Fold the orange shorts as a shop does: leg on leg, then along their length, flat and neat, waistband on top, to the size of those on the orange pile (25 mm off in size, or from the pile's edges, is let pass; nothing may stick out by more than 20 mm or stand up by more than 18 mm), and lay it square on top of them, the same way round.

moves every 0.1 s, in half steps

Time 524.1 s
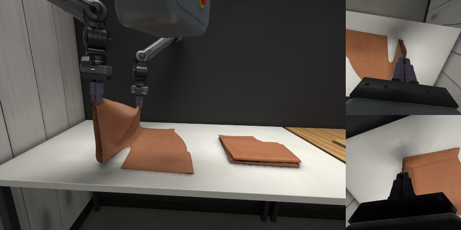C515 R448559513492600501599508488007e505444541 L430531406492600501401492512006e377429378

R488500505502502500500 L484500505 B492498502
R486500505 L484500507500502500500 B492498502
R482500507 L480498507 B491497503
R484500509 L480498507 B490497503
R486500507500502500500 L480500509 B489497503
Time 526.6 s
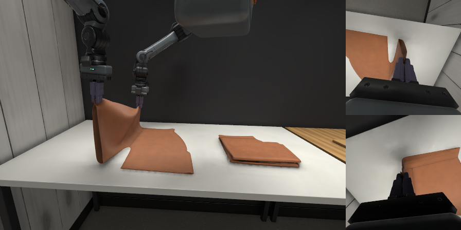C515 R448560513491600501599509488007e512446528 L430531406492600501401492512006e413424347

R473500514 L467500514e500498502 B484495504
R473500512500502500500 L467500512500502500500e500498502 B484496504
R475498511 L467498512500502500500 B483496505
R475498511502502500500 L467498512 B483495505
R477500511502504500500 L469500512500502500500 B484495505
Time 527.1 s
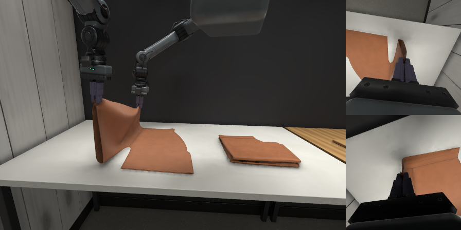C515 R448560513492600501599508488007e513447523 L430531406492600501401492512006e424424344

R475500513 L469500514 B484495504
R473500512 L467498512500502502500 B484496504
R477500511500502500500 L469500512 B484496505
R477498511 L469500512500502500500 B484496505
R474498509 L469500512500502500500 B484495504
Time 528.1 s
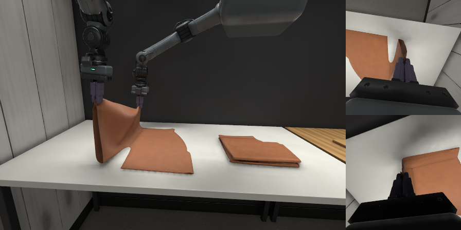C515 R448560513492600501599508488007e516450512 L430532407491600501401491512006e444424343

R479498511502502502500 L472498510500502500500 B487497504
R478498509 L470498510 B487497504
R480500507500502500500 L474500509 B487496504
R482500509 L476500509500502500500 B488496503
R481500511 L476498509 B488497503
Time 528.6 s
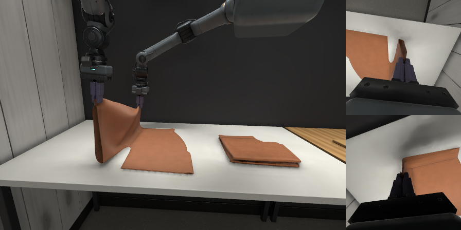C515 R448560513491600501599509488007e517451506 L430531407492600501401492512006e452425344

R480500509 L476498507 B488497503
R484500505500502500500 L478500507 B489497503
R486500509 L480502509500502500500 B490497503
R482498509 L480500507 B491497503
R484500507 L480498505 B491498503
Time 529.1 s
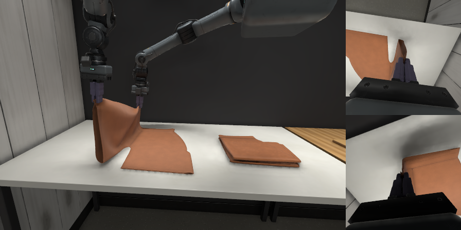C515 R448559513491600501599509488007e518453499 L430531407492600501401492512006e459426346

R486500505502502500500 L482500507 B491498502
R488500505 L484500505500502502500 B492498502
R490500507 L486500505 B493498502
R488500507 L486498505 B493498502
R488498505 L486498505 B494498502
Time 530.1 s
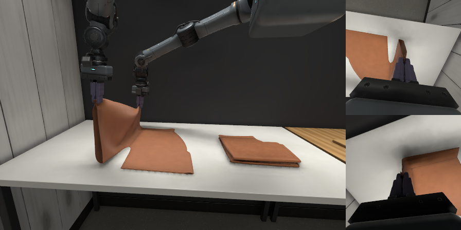C515 R449560513492600501599509488007e518458486 L430531406491600501401491512006e468428348

R494498502 L496498502500502500500 B498499500
L496498500
hold
L498500500
hold
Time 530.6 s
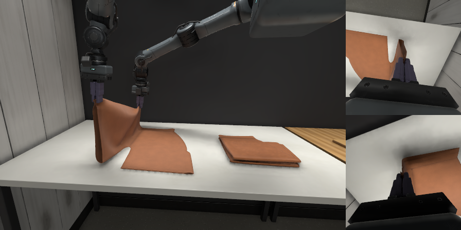C515 R448560513491600501599509487007e518459484 L430531407491600501401491513006e468428348

hold
hold
hold
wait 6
R510504499500500502500 L512498497500500502500
R516502499500498504500 L526496497500498504500
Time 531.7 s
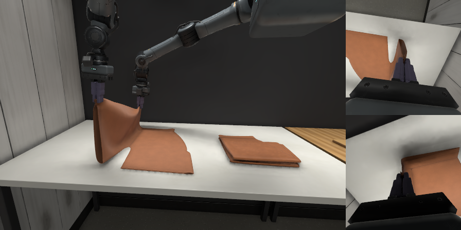C515 R450560513490600501599510488007e519458487 L432531406490600501401490512006e468427348

R520496501500498506500 L538494496500498506500
R520494499500500508500e548488569 L542494494500500508500
R524496497502500508500e550494563 L548496493502500508500
R528498496502500508500 L554500493502500506500
R530500496501500510500 L558502491500500508500
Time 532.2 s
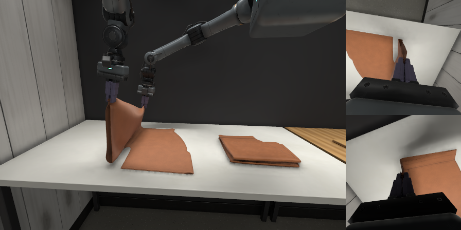C515 R456559512483599503598517489007e531454505 L445530405484599502402483512006e467425341

R532500498501500512500 L560504493501500510500
R536504498501500510500 L564508492501500510490e500498496
R536506494501500512500 L568512490500500508500e500500502
R536508494501500512500 L570516490501500510500e500506508
R538512496501500512500 L572522490501500510500e501514518
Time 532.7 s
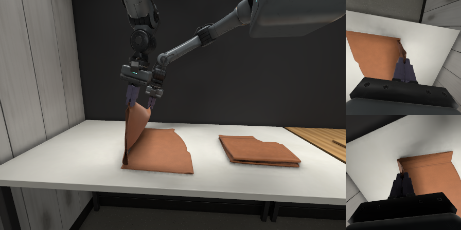C515 R466561511472596503595528489007e546454518 L463533403474597503404474511005e467425340

R538514496503500514500 L572528490501500512500e504516530
R538514496503500514500 L570532490501500512500
R540518496501500512500 L570536490501500512500
R538518496501500514500 L570540490501500512500
R538522496501500514500 L566546490501500512500
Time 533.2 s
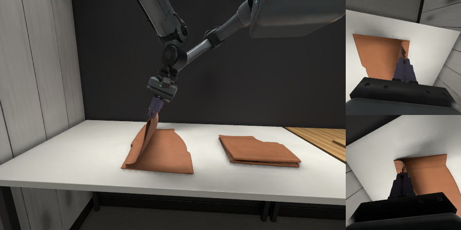C515 R476565510460592505591540489007e560455525 L482543401463593504408463511005e469434351

R536526496503500514500 L564550490503500512500
R534528494503500514500 L560554493503500512500e530554568
R532528494501500514500 L556556493501500512500e538560570
R530528498501500514500 L550558493501500512500e544568562
R528530498503500512500 L546562493501500512500
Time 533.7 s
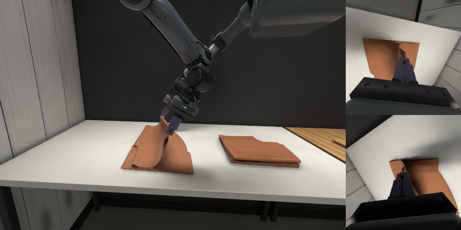C515 R486573509449586506585551490007e570459526 L498559399453588506412453510005e477450368

R526532497503500512500 L542562494501500512500
R522532497501500512500 L538562494501500512500
R520532499501500512500 L532560496501500510500
R518530499503500512500 L526560497503500510500e542576500
R516530499503500510500 L522558497503500510500e537578484
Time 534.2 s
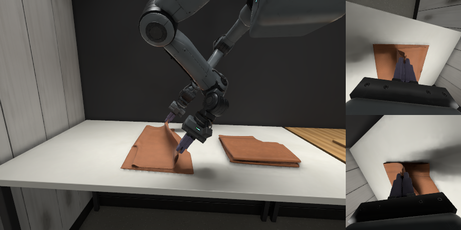C515 R491582508440580507579560491007e575465525 L507576398445583507417444510005e490470376

R514530497501500510500 L520554495500500508500e535572478
R510526497501500510500 L514550497500500508500e531564474
R508522498500500508500 L510546497500500508500e527554474
R506520500500500506500 L508540498500500506500e521542475
R506518500500500506500 L506532500500500504500e515530477
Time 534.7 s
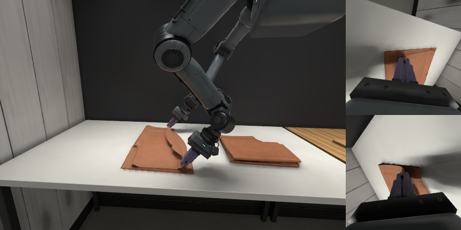C515 R494588508434575507575566491007e575471523 L511589398439579507421439509005e498487370

R502510500 L502518498e507516488
L500506498
hold
hold
hold
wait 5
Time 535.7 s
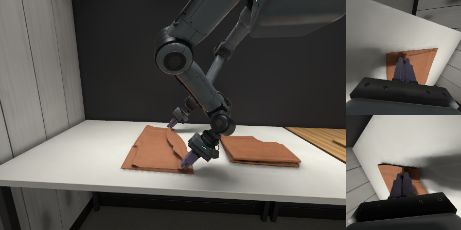C515 R494589508434574507574567491007e575472522 L511590397439579507421439509005e499489369

R494494500500500496500 L490486501500500498500e483494485
R486484503500500492500 L480470501500500494500
R478476503500500492500 L470458504500500492500
R478474503499500490500 L466450506499502490500
R476472503497502486500 L462444504497500488500
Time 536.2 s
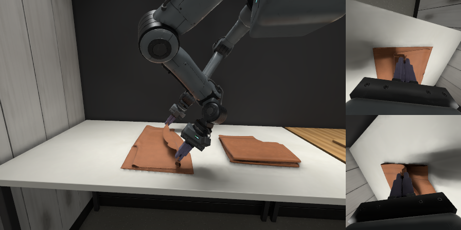C515 R490584508440580507579561491007e574468524 L504580398445583507417445510004e490482364

R470468504497502484500 L456438504497500488500
R468466506499500484500e472470506 L450434507497500486500e442430471
R468464506499500482500 L448432509497500486500e442422465
R466462504497500482500 L442430509497500484500e447422453
R462462504497500482500 L438430507497500482500e453422445
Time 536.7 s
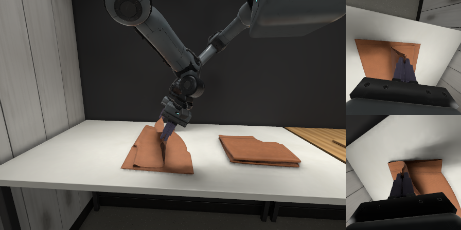C515 R481574509453588506588547489007e566461525 L490561400458590505410457511004e475462354

R460464504497500480500 L434432508497500482500e461426442
R458464506497500480500 L430434510497500482500e471434446
R458468506497500480500 L427438512499500482500e477438447
R458472506497500480500 L424444510499500484500
R456474506499500482500 L422450510497500484500
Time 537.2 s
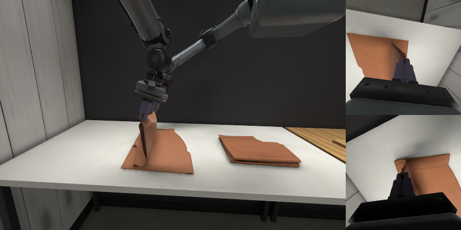C515 R470565511470595503595530489007e552456521 L470544402473596503404473512004e468444339

R456476506499500482500 L424456510497500484500
R458480506497500482500 L428462510499498486500
R460482504497500484500 L430468508499498488500
R466486504499500486500 L436472508497500488500
R468488506499500488500 L442476507497500490500
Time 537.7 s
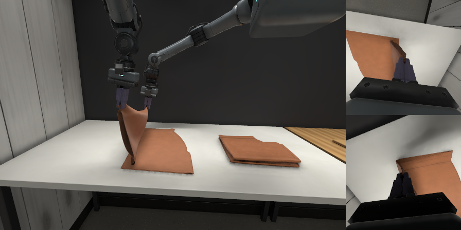C515 R459561512485599501598515488007e536455509 L451535404486599502402486512004e467438336

R474490505499500490500 L450480509500500492500
R478492503500500492500 L462486506500500494500e501484514
R488496501 L480492503500500496500e501488510
R496498500502500498500
hold
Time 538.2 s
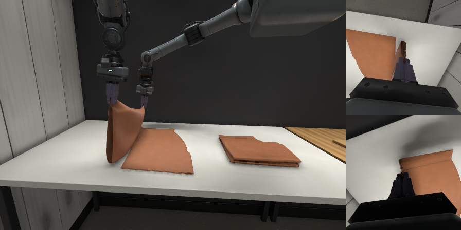C515 R455559512490599502599510488007e527455500 L444532405490599501401490512004e467435339

hold
hold
hold
hold
hold
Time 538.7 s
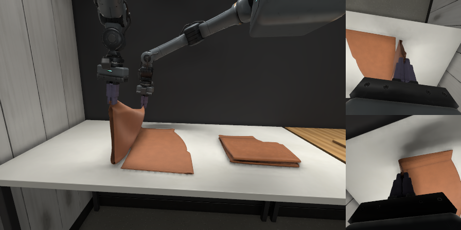C515 R455559512490599502599511488007e527455500 L444532405490599501401489512004e467435339

hold
hold
hold
hold
hold
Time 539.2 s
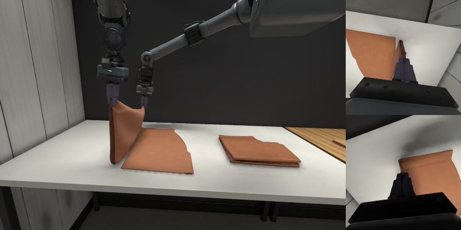C515 R455559512490599502599511488007e527455500 L444532405490599501401489512004e467435339

hold
hold
hold
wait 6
R494498502498500498500 L484494501500500498500
R486498503 L470490502
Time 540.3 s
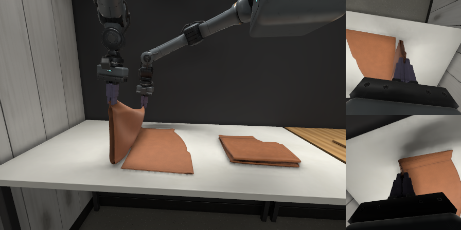C515 R455559513490600501599510488007e526455499 L443532405490600501401490512004e467435339

R478498503500500498500 L458488504500500498500
R478498503 L454492505
R482500503500500498500e469516446 L456498504
R484500505e475516449 L464500504
R490500503502500500500e486510469 L480502501
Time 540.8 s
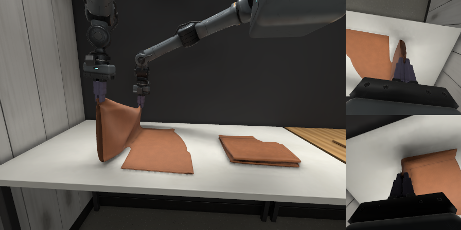C515 R450559513492600500599508488007e518459485 L432530406491600501401491512004e467435344

Re495502490
hold
hold
hold
hold
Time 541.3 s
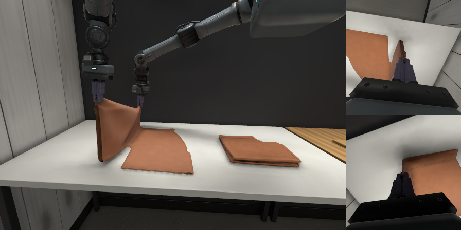C515 R449559513491600501599509488007e518459484 L431531406491600501401491512004e467435344

hold
hold
hold
hold
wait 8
R508504500 L512502497
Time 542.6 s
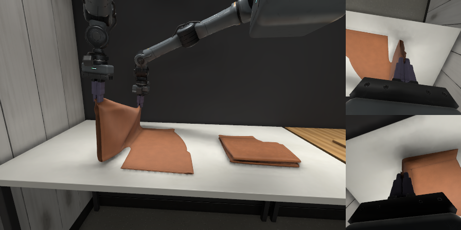C515 R449559513491600501599509488007e518459484 L431531406491600501401491512004e467435344

R514504499500500502500 L526504497
R520504501 L536508494500500502500
R520500499500500504500 L538510494500500504500
R522502495500500504500 L542510492500500504500
R526504499500500504500e543502550 L546514493500500504500
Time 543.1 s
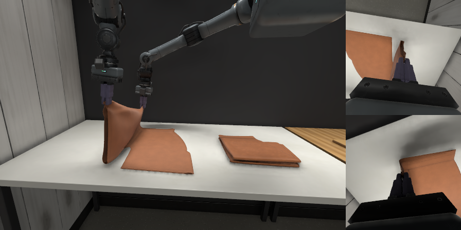C515 R454560513489599502599511489007e526456499 L440533405488599502401488512004e467436339

R528508496500500506500 L548518493500500506500e499504484
R530510496502500508500 L552522493500500506500e499504490
R530512496501500510500 L554526493500500508500
R530516496501500510500 L556532493501500510500
R534518496501500512500 L556536493503500510500
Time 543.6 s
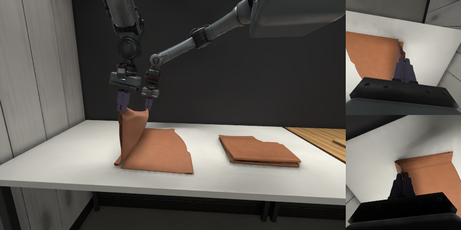C515 R462563512481598503598519489007e540458512 L455540403480598502403480512004e467439336

R532518494501500514500 L556538491503500510500
R532520496503500514500 L558540491501500512500
R532520496503500514500 L558542493501500514500
R534522496501500514500 L556544493503500514500
R532524496501500514500 L558546491503500512500e509534526
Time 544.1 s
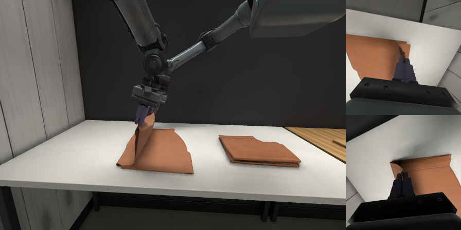C515 R471568511468595504594532489007e554460520 L470551401469595504406469511004e468449339

R530524496503500514500 L558546491501500512500
R532524496503500516500 L554546491501500514500
R532524498501500516500 L554546493501500514500
R532526496501500514500 L554548493501500512500
R528524496503500514500 L552548493503500512500
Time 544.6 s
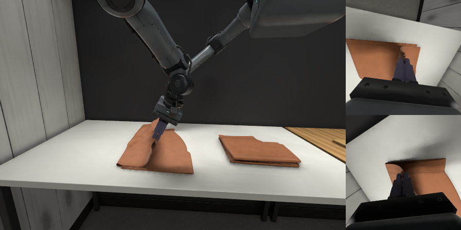C515 R480575510456590505589545489007e565463524 L486564399458591505410458511004e473461349

R526524497503500516500 L548546491503500512500
R528526496501500514500 L548546491501500512500e536552536
R528524498501500514500 L544546494501500512500e540552538
R522522499503500514500 L540544496503500512500
R522522497503500512500 L538544494501500512500
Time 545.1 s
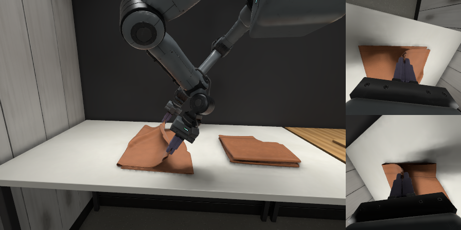C515 R487582509444583507582556490007e573468524 L498577398448585507415448510004e483476357

R520520497501500512500 L536540492501500512500
R520520499501500512500 L534538496503500510500e542550504
R516518499503500510500 L528534496500500508500e537548490
R514516497503500510500 L524532493500500508500e533544482
R512514499501500510500 L522528495500500506500e527538480
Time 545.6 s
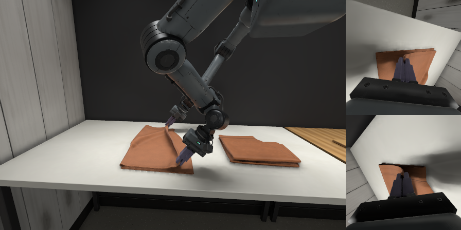C515 R492587508436577508576564491007e577472522 L507587397441580507420440509004e494489358

R512512499500500508500 L518522497500500504500e521528483
L510512497e511516489
R500502500 L502504498500500502500
hold
hold
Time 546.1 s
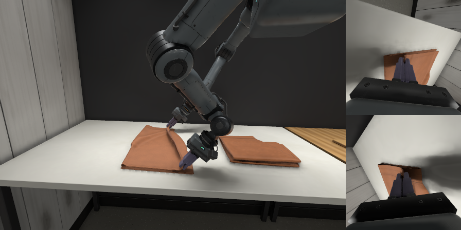C515 R493589508434574508574567492007e577474522 L509590396439579507422438509004e497494356

hold
hold
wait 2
R498498502500502500507 L498498500500500500510
R496496502500502500517 L496496500500500500520e495502488
R496494500500500500500 L496494500e497504480
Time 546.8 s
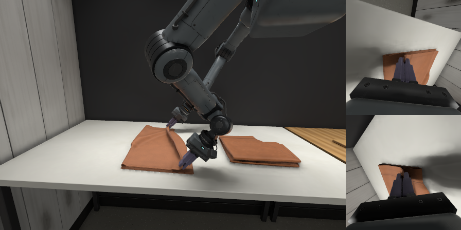C515 R493588508434574508574567491010e577473522 L509590396439579507422439509004e497493355

R498490500500500500529 L498492498500500500532e499506478
R500488500 L498488500e499508478
R502486498 L500486502e501510474
R508486498 L508486500e508516469
R514488497 L516486497e516522469
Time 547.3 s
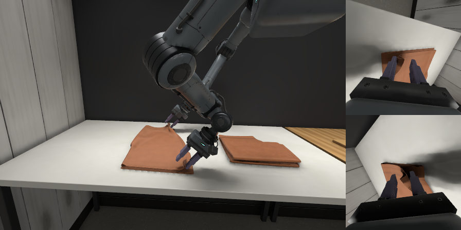C515 R494585508434574508574567491036e579471523 L510586396439579507422439509036e497496348

R518490497 L518486497e520524467
R518488499 L518488497e520524467
R518488499 L516488497e522522469
R518488497 L516488499e522520469
R518490497 L518486499e520518471
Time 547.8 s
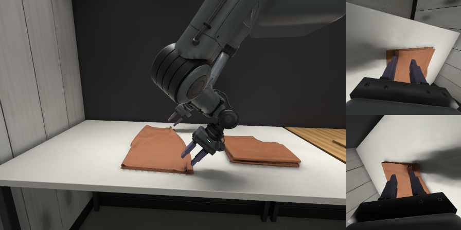C515 R499582508434574508574567491036e583468525 L515583396439579507422439509036e503503339

R518488497500500498500 L518486497500500498500e520516469
R518476497497500488500 L518476497499500490500e519514453
R516464499497500478500 L516464499497500480500e528516430
R510454499496500470500 L512454501497500474500e549522417
R506452498494500468500 L508448502496500472500e579530415
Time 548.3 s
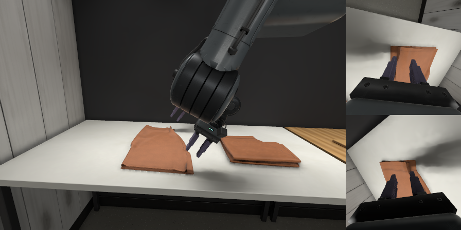C515 R503573507448585506584553490036e586460529 L519573395453588505413452510036e513508323

R498452500494498468500 L498448502498500472500e604532426
R492454500496498468500 L490452501499500474500e625530449
R490466501499500478500 L488468499497502482500e597520475
L494488498e540506492
R500498500
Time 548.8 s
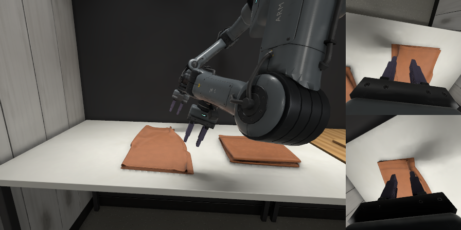C515 R502565507464593505593536489036e582454530 L517565395468595504406468512036e538514311

hold
hold
hold
R492514502498500492490 L494514500500498494490
R482526503497500486480 L486526501499498488480
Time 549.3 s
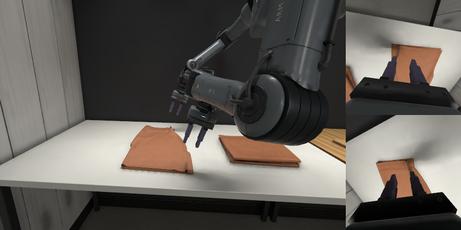C515 R501567507468595504594532489036e580454530 L516567395471596503405471511036e538514312

R472534504497500482500 L478534501497500484500
R472540506497500480472e427522478 L478538501497502482472
R472542508499500478500e420522472 L480542503499500480500
R472542506499500478481 L474542501497500480478
R470540504497500478500 L476542501497500482500
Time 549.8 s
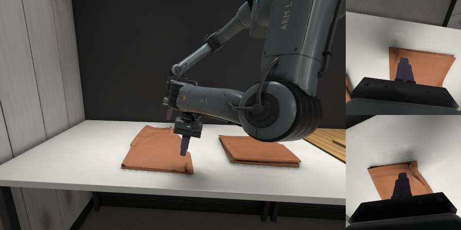C515 R493578509487599501598513488000e561461523 L510578396488599501401488512000e543516318

R474538505497500478500 L480540503499500482500
R476534505499500482500 L478534501497500484500
R482530503499500486500 L484530501497500486500
R494530502499500490500 L496530502500500492500e488498501
R502532500 L504530500
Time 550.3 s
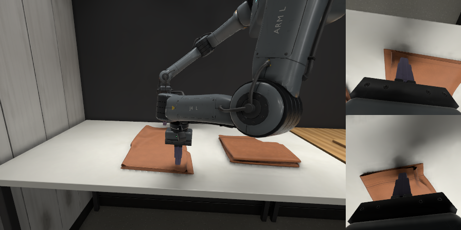C515 R488587510500600500599500488000e545468511 L506588396500600500401500512000e541517325

R508526498 L510526495
R512518499 L510518497
R516510501 L514510499
R520506499 L518506497
R520504497 L522504497
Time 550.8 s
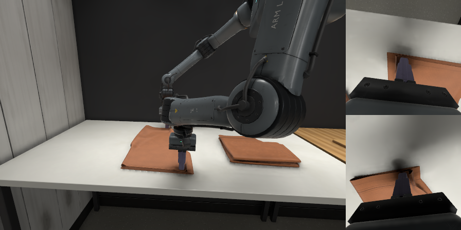C515 R493591509500600500599500488000e546470510 L510592395500600500401500512000e538516320

R520504497 L520502497
R520504497 L518502499
R522504497 L518504497
R522504499 L518504497
R520504499 L518504497
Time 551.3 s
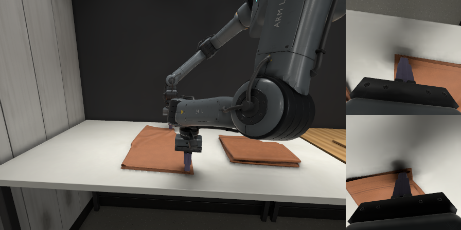C515 R498592509500600500599500488000e551470513 L515592395500600500401500512000e539516318

R514506499 L512506499
R508508498 L506508500
R504510498 L502508500
R502510500 L502508500
R504506500
